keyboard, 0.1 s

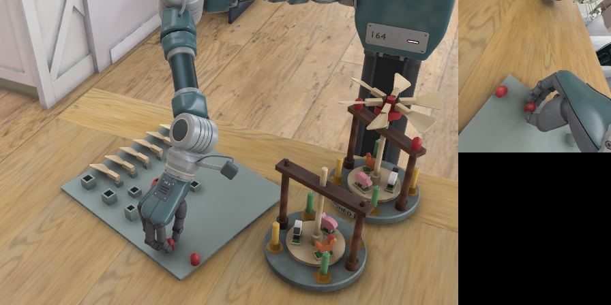R -119 842 788, 0 100 -1, -61 0 -79, 15, tips 15 30 125, 24 60 126, 6 60 125, -10 40 66, -22 39 60. Base. Camera 869, 0 62 79, 100 0 0

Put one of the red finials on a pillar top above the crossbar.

> d1 r10 x15 ring 0 0 -1 little 0 0 -1
